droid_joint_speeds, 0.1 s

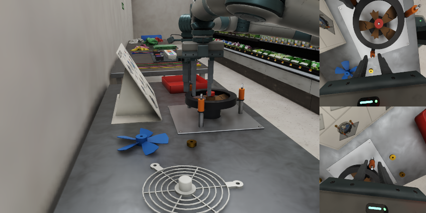R joints 99 22 -94 85 -82 90 -98, 667 -89 913, 0 0 -100, -34 -94 0, 38. L joints 110 29 -102 102 -74 85 -9, 588 110 953, 0 0 -100, -98 -18 0, 39. Torso joints 592. Camera 469 959 1189, 29 -90 -32, -96 -29 -3

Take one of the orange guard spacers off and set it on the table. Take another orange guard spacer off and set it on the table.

[0.00, 0.00, 0.00, 0.00, 0.00, 0.00, 0.00, 0.70, -0.11, 0.00, -0.04, 0.03, -0.12, -0.08, 0.03, 0.70, 0.000]
